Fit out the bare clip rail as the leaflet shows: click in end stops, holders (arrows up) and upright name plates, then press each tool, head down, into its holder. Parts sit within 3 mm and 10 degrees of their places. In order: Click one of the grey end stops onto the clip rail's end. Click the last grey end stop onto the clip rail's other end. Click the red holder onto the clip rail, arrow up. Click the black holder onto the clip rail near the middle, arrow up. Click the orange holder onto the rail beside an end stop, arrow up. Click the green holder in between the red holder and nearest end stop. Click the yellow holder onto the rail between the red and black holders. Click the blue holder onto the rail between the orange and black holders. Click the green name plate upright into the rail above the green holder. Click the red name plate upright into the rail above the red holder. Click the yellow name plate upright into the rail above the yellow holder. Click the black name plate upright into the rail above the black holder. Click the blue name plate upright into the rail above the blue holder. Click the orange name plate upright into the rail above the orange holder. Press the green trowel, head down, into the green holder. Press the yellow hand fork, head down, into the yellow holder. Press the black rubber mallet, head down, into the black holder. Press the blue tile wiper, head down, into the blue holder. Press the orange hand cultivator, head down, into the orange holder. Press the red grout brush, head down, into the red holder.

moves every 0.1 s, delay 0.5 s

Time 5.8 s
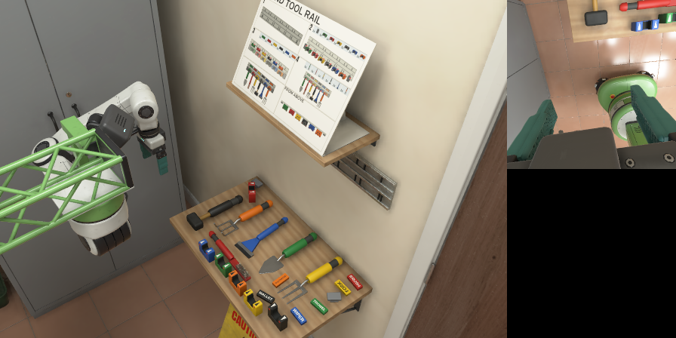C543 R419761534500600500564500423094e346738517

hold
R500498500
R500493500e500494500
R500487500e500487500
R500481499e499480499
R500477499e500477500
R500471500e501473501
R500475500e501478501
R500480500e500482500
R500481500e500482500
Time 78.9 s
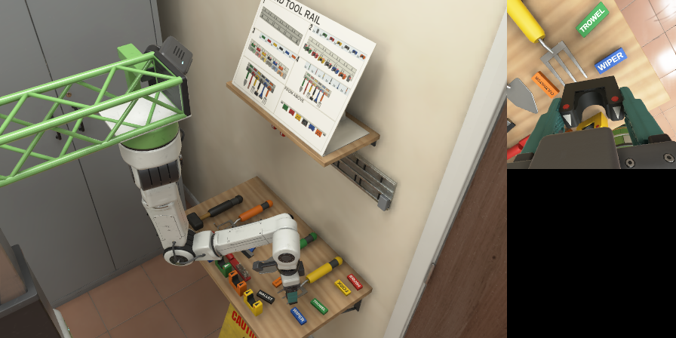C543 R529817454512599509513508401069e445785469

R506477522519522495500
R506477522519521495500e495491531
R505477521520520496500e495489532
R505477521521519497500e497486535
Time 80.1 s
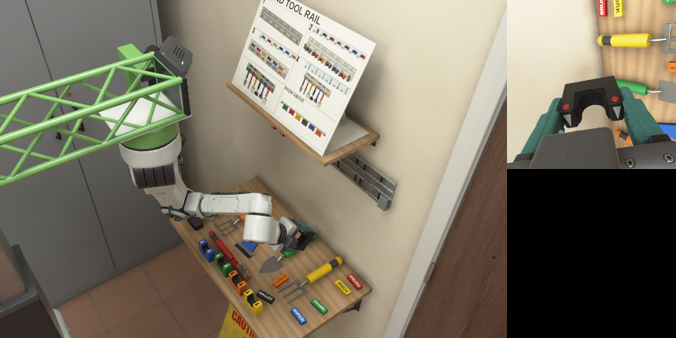C543 R537788481559567545444574463069e440774504

R502476522527510502500e506469530
R502475522528508502500
R502476522528507502500
R502476522529506503500
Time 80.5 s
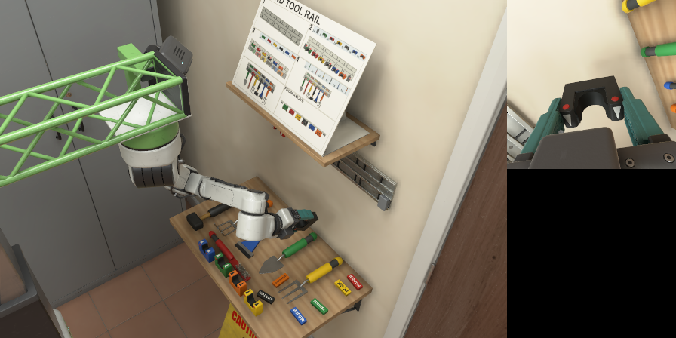C543 R539778490570548553441580505069e442764520

R502475523529504503500
R502475523529502503500
R502475524529501503500
R502475525529500503500e497476512
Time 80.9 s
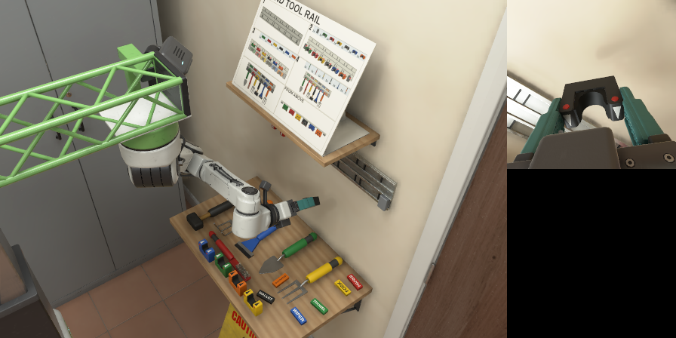C543 R540767500577524559443567548069e445747535

R504475526529499503500e491483508
R506476526528497503500e494484507
R509481523523497502500e493492504
R512489518515498501500e494500501
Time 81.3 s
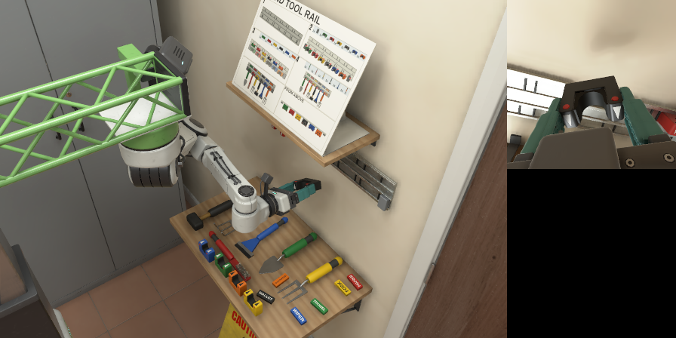C543 R541758509580505560444542571069e448736542

R510496511507499500500e498502500
R505498505e501499500
Re500499500
hold
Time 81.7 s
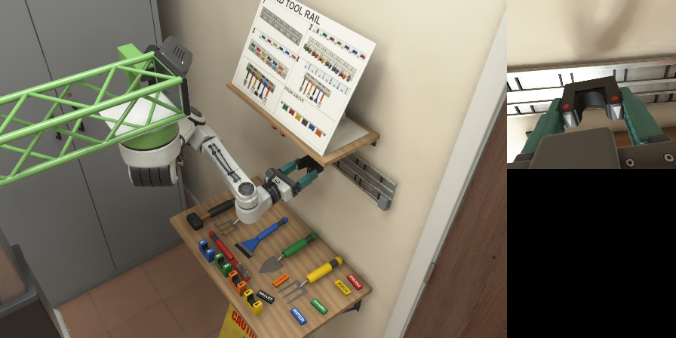C543 R543748519578482560441508580069e447727546

hold
R504501502500500501500
R508502505499500501500
R509501506499500501500
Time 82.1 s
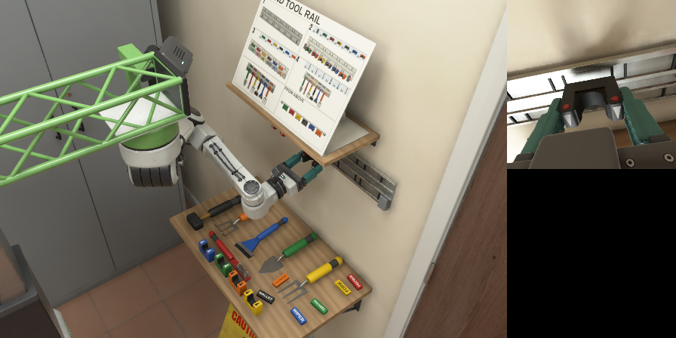C543 R546746524578477559440500580069e446727546

R507500504
R505501500
R503503498
R502502499498501503500
R502500500495503506500
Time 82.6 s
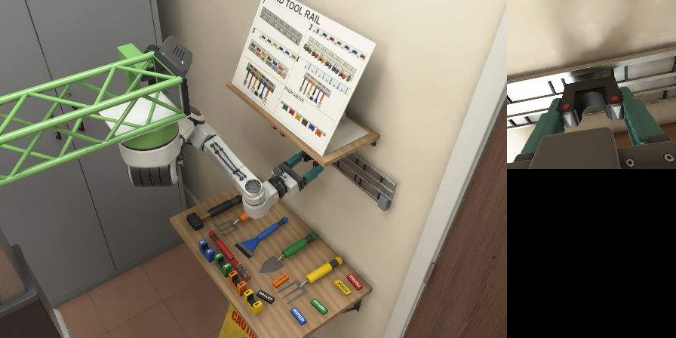C543 R548747525578478559440500580069e447726546

R502499501495503506500
R501499502497503504500
hold
R501500500499501501500
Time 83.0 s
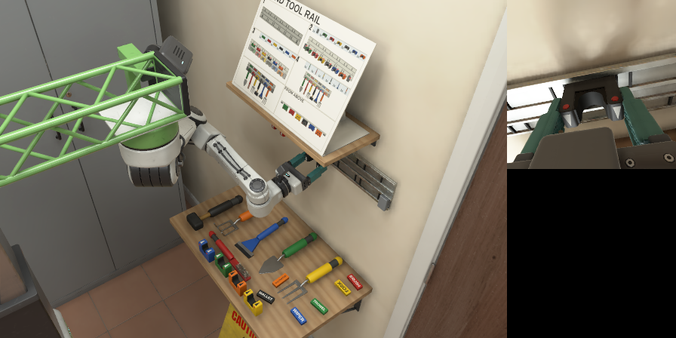C543 R550747525578478559440500580069e448727546

hold
hold
hold
R502500501
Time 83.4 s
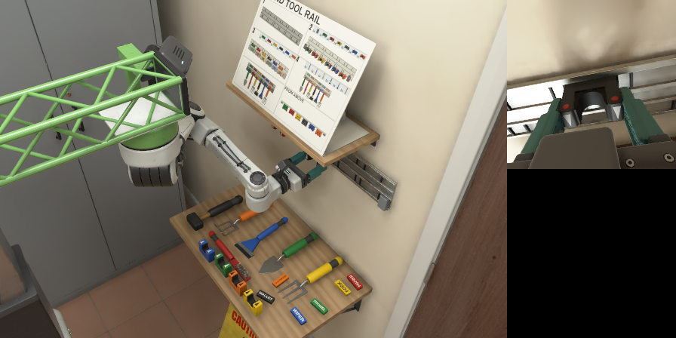C543 R551747526581486558442500581069e447723547

R505500503
R506500504
R508500505
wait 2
R504500502
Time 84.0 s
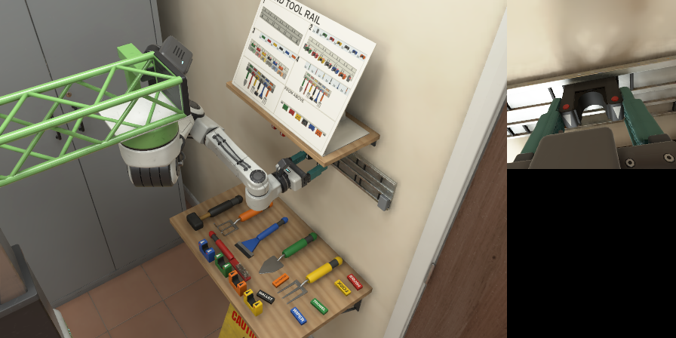C543 R551747526581487557442500582069e447722548

R501500500
hold
hold
R500500500500500500500
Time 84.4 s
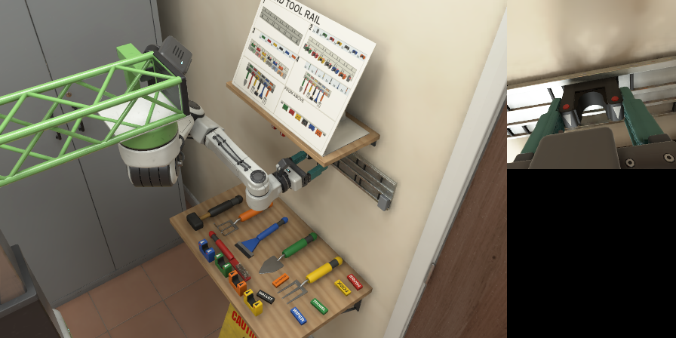C543 R551747527581486557442500582069e447722547

hold
hold
hold
hold
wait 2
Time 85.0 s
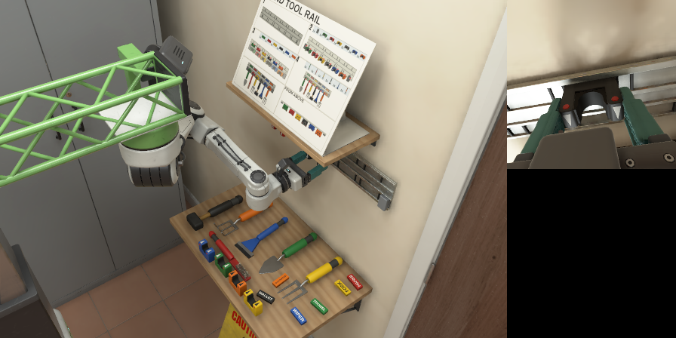C543 R551747527581486557442500582069e447722547

hold
R500500500500500500513
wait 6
R494499495499500501500
R485500488
R478508483497500504500
R475519481494500509500
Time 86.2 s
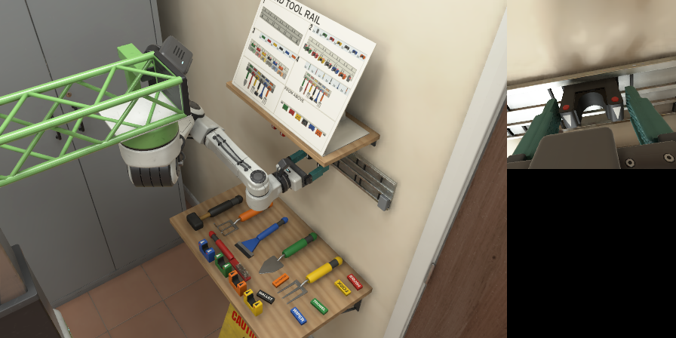C543 R551747527581486557442500582082e446722547

R476528481491500513500
R479533482489500515500
R482534484488500516500
R483533485489500516500
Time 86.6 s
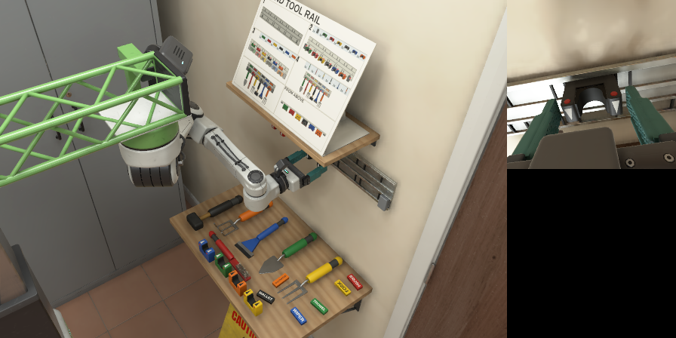C543 R548747524581488557442501582082e445723547

R483533485489500515500
R483532485488500515500
R483531484488500516500
R483530485489500516500
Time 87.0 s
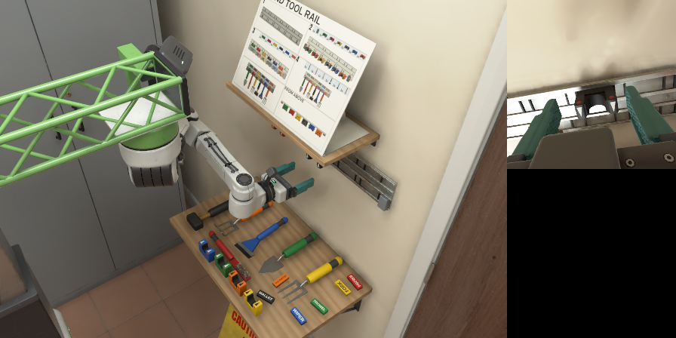C543 R538757517581508558442500582082e441725547

R483530485489500516500
R483529485488500516500
R482529484488500515500
R482528483489500515500
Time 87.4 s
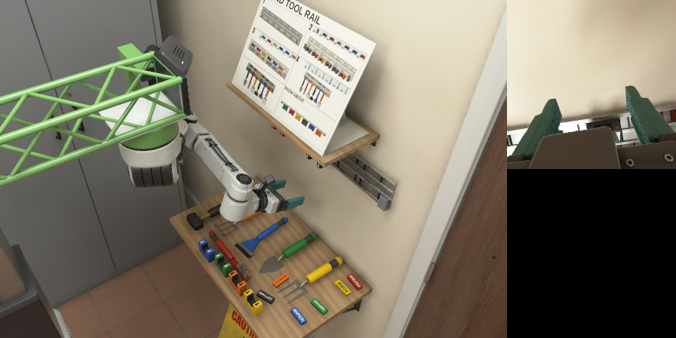C543 R531771511577535554442500582082e440727546

R481527483489500516500
R481526482488500516500e500506498
R480526482488500516500
R479526482489500515500
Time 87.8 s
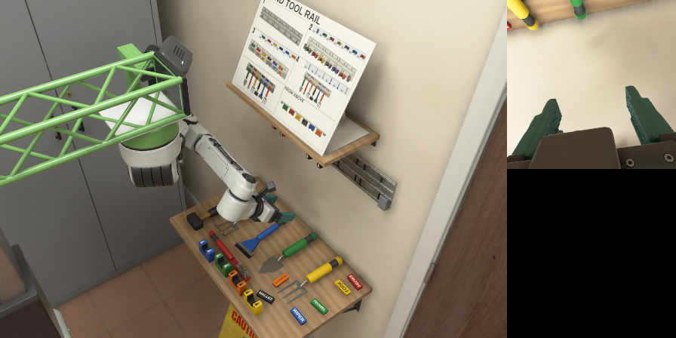C543 R524784504565560546442500582082e441728546

R479525481489500515500
R478524481488500516500
R478524480488500516500e501508496
R477524480489500516500e500510495
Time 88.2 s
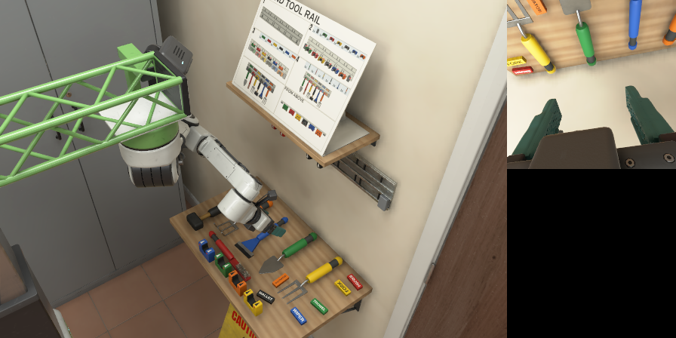C543 R514797496547581534442500582082e441731544

R476524478489500515500
R475523478488500515500
R475525478488500515500
R475526478488500516500
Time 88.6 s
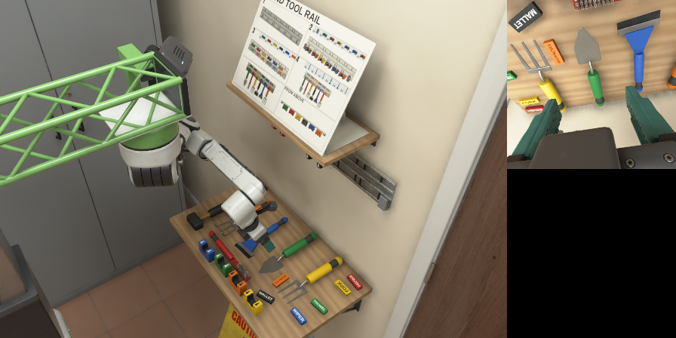C543 R505808489527594520442500582082e442733543

R480525482491500513500
R488521490494500508500e500512493
R495514496497500504500e498509495
R498505499498500502500
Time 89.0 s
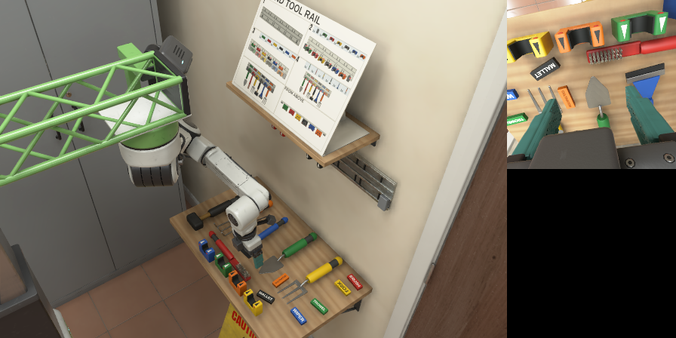C543 R496817481508599506442500582082e443737541

hold
hold
R500500500500500500497
hold
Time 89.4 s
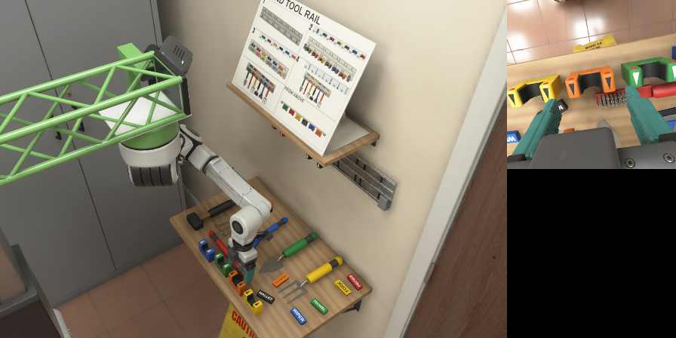C543 R488828474489599493442500582082e443743538

hold
R499504499
R497511497501500499500
R497517497
R497520498
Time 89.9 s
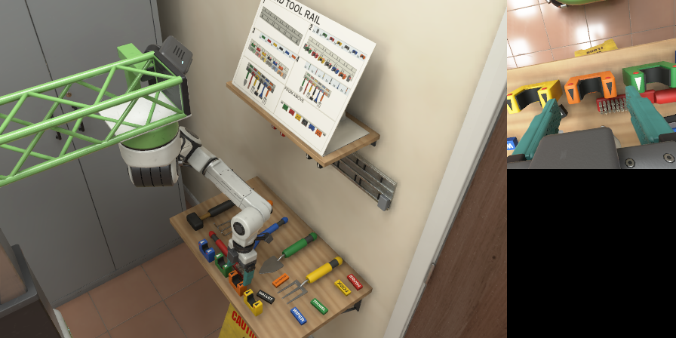C543 R488828474488599492442500582082e443743538

R498518499
R498512499
R499506499
hold
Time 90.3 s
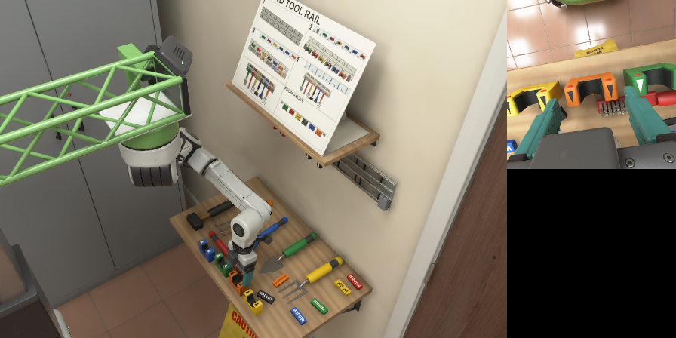C543 R487830473488599492442500582079e443744537

R500500500
hold
hold
R500500500500500500460
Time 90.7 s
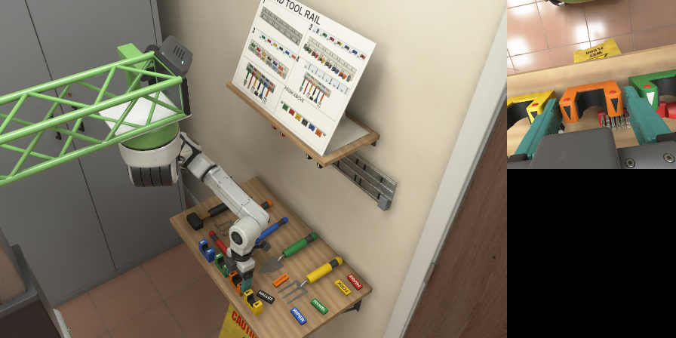C543 R486838473489599492442500582079e443747535

R500500500500500500460
R500500500500500500460
hold
R500499500500500500460
R500499500500500500460
R500497500500500500490
R501489500500501500490
